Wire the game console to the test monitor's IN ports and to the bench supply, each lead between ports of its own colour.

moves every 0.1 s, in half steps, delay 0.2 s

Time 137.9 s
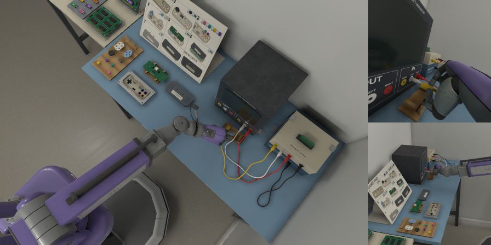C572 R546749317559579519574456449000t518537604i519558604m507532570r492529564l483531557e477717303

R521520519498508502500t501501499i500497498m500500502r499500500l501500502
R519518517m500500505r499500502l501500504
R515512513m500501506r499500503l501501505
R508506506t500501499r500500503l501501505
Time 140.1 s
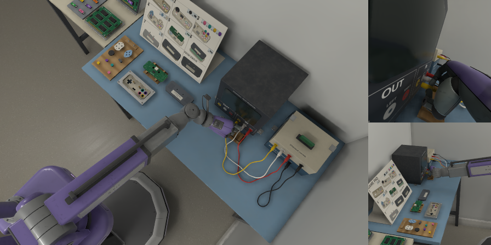C572 R554755326558580513571458444000t518537604i519558604m507533578r492529569l483531562e487721315

Rt501503498i501495497m500500497r500500497l501500499
Rt501504498m500499496r500500496l501500498
Ri501494497m500499496l500500498
Rt501510494i502489493m500500498l501500500
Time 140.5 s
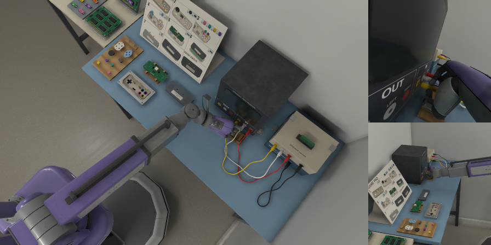C572 R554755326558580513571458444000t518537604i519558603m507533575r492529567l483531560e487721315

Rt503518488i504483487
Rt504523484i505479482m500500499r499500497l501500500
Rm500500498l501500499
R500498502t504524482
Rt504523484i505482485m500500498r500500497l500500499
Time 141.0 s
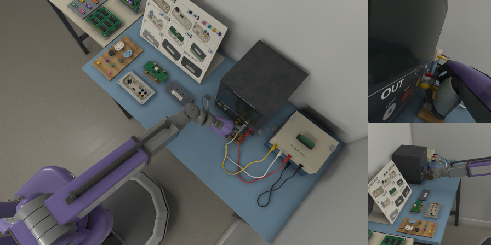C572 R555755326558580513571458444000t518537604i520556602m507533573r492529566l483531559e487721315

R504498504t504525482i505480483
R506500506
R510500510l501500500
R510500510t504524481
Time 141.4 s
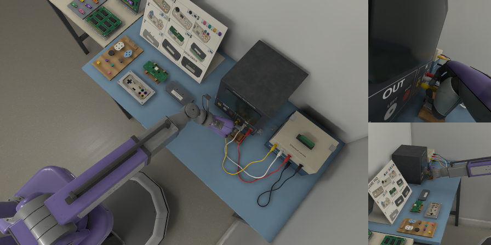C572 R555755326558580513571458444000t517537604i519556603m507533571r492529564l482531557e487721315

R512500512
R515502513
R515504515
R515504515
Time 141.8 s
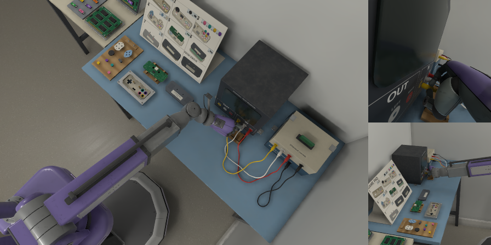C572 R556755327558580513571458444000t516537604i519556603m507533570r492529564l483531557e489721317

R517504515500498502500
hold
R517506513
hold
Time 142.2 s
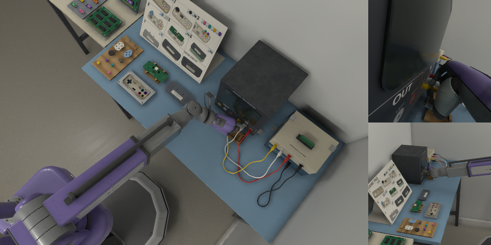C572 R557755328558580513571458444000t515538604i519556603m507533570r492529564l483531557e490721317

R512504510
R506504504
R502502500
hold
hold
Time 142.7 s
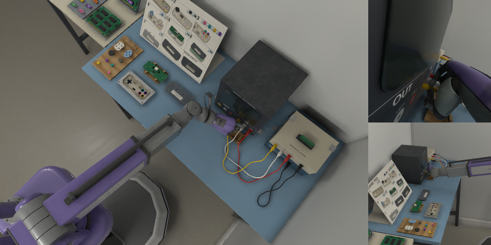C572 R557755328558580514572458444000t515538604i519556603m507533570r492529564l483531557e489721317

hold
R502500500
R500500498
R498500498
Rt504519487i504484488
Rt501507496i501494496r500500499
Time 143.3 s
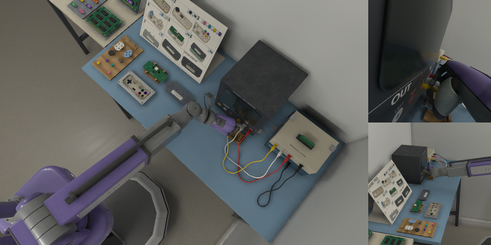C572 R556755328557581513572458444000t516538604i519556603m507533570r492529564l483531557e489721316

R502500500t499500500i500501500r499500500l499500500
R502500500t500499500r499500500l499500500
Rt500498500r500501500l501500500
Ri500501500r501500500l501500500
Rt500496500i500502500
Rt500493500i499507502m500500504r500500503l500500502
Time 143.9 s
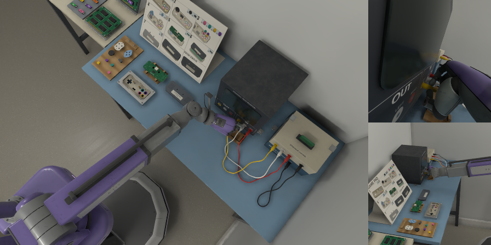C572 R556755328557581513572458444000t516536604i519559603m507533570r493529564l482531556e489721316

Rt501492500i498508502m499502509r499500503l500501505
Rt501497500r499501510l500501510
Ri499502500m500501506l500500506
Ri500499500m500501503r500501505l501499507
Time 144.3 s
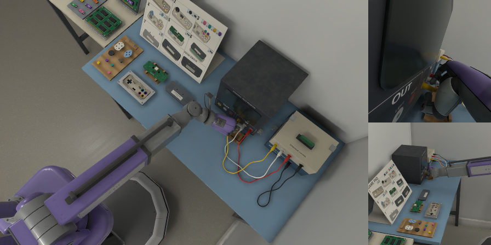C572 R557755328557581513572458444007t517528604i518566605m506534578r492529569l482531561e489721316

R498496498m500501503r500501503l500500505
R496492498m500501503r500501503l500501502
R490486494m500501503r499501503l500501502
R482478491m500501503l500501502
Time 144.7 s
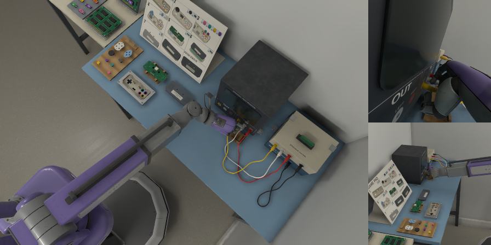C572 R556755328557581513572458444005t517530604i518566605m507535581r492531576l482531568e489721316

R471466485m500501503l500501503
R463456477
R461446468500502498500t500497500i499503500m500501502
R464438457502504498500t500493501i499507500m500501502
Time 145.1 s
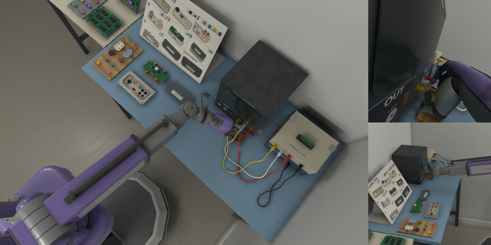C572 R551749325557581513572458444006t517530604i518565605m507536585r491531578l482532570e484715313

R476428447504508496500t500490502i499510500
R492424440508512494500t499491502i499509500
R504420438510516490500i499506500
R512414436510520488500
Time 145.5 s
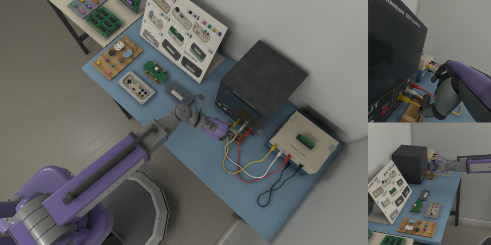C572 R546735316560579513568458440020t517521606i517575605m507537586r491531578l482532570e478705306

R514418439508520488500
R516428445508518490500
R512442455508514492500
R509460468506510494500
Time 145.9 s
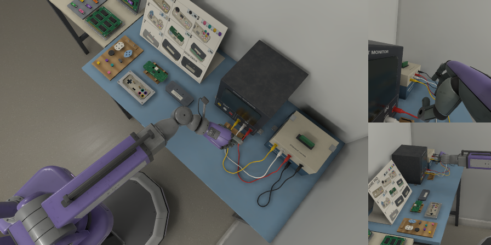C572 R549719304567574510557458429024t516518606i516577605m507537586r491531578l482532570e479694299

R503476482
R502490492
R500498498500500498500
hold
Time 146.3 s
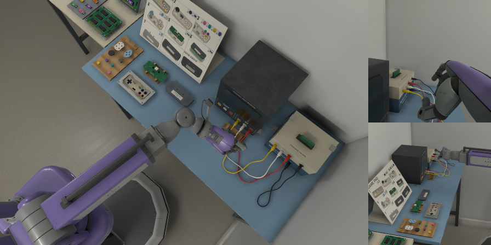C572 R550713299569572509552458426024t516518606i516577605m507537586r491531578l482532570e480690297

hold
hold
hold
hold
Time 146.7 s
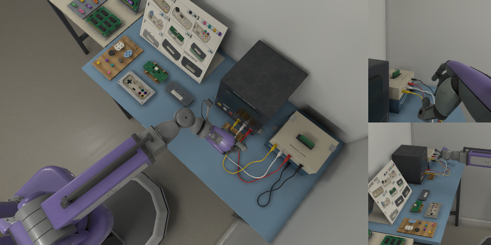C572 R550714299570571509552458426024t516518606i516577605m507537586r491531578l482532570e480691297

hold
hold
hold
hold
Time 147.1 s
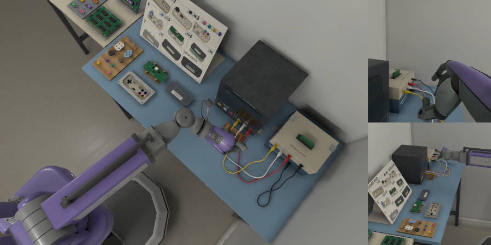C572 R550714299570571509552458426024t516518606i516577605m507537586r491531578l482532570e480691297

hold
hold
hold
hold
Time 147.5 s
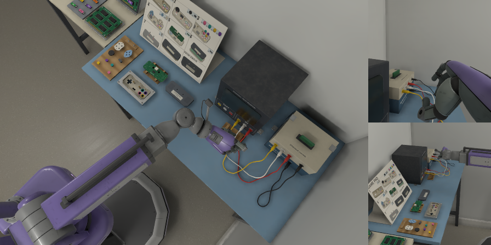C572 R550714299570571509552458426024t516518606i516577605m507537586r491531578l482532570e480691297

done
